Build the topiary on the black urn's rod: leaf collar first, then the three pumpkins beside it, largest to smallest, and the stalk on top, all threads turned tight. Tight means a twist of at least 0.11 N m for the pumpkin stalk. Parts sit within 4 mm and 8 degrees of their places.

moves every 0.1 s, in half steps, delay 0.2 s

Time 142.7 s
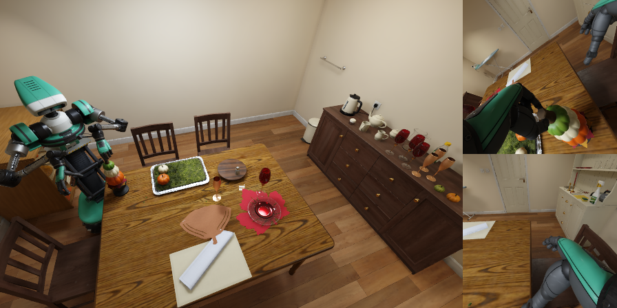C543 R270770459557582497495500400096t515477617i521617618m504617619r487618615l472615595e169763462 L296763511500600500447500585009t516473624i516441625m507456569r490459562l479459556e288758605

Lt496488498i504512497
Li505512496
Lt497487498i504513496
Lt498487498i502513496
Lt500487498i500513496
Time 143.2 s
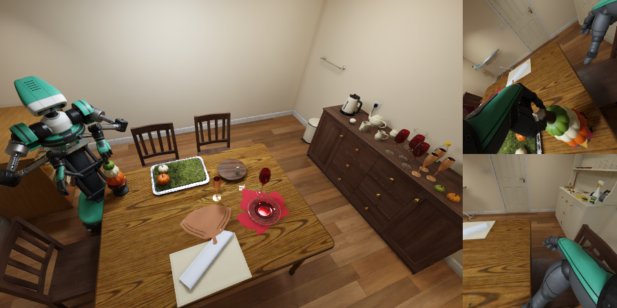C543 R270770459557582497495500400096t515477617i521617618m504617619r487618615l472615595e169763462 L296763511500600500447500585006t509470624i523442626m507456569r490459562l479459556e288758605

Lt501488498i498513496
Lt496500500i503502499
Lt494503500i503499499
Lt497505500i502498499
Lt503507500i497495500
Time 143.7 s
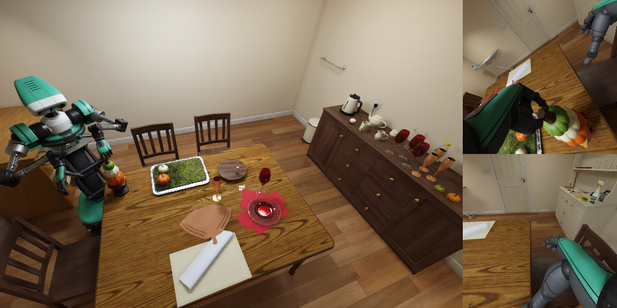C543 R270770459557582497495500400096t515477617i521617618m504617619r487618615l472615595e169763462 L296763511500600500447500585002t502467624i530445625m507456569r490459562l479459556e288758605

Lt510508500i490493500
Lt514507500i486494500
Lt512503500i489498500
Lt507497499i494504499
Lt503490498i499510498
